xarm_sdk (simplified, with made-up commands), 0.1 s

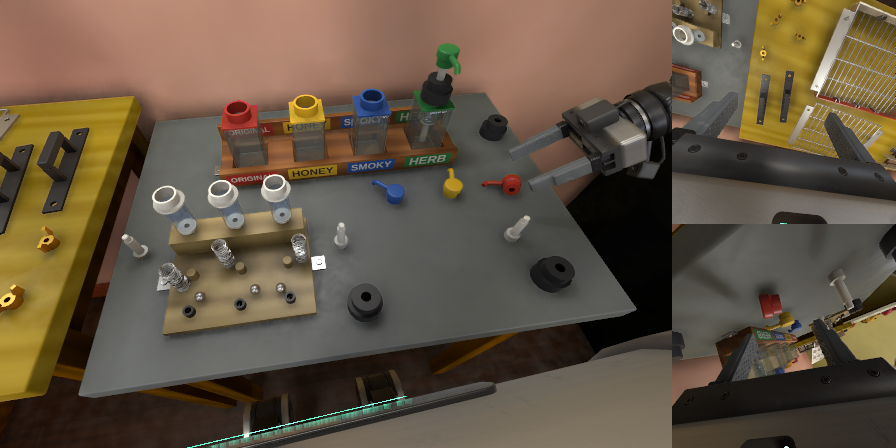R 386 -376 860, 9 80 -59, -96 24 18, 72. L 412 372 1106, 0 0 -100, 0 100 0, 110. Base. Head -11 56. Camera 109 -14 1210, 55 -11 -83, -20 -98 0
right.set_servo_cartesian([385.7, -376.2, 860.2, 163.1, 51.7, -117.3])
right.set_gripper_position(557)
left.set_servo_cartesian([412.0, 372.2, 1106.4, 180.0, 0.0, -179.9])
left.set_gripper_position(850)
base.move(0.0, 0.0, 0.0)
head.move(-11.4, 56.1)

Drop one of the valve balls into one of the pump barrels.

right.set_servo_cartesian([387.4, -374.3, 859.2, 166.0, 50.9, -99.7])
left.set_servo_cartesian([412.2, 372.2, 1106.3, 180.0, 0.0, -179.9])
base.move(-0.3, 0.0, 0.0)
